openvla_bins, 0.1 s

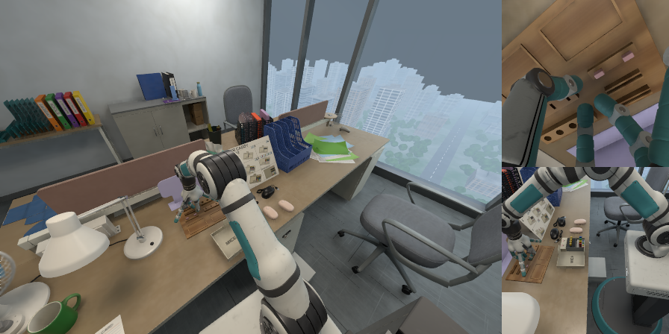R -293 216 895, 0 81 59, -58 -48 66, 19, tips 0 -18 146, 111 -36 130, 10 14 146, -10 14 147, -113 -36 129. Base. Camera 1550, 0 -80 -60

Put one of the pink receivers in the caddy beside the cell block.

125 135 134 128 128 128 32 128 128 128 128 128 128 128 128 128 128 128 128 128 128 128 128 128 128
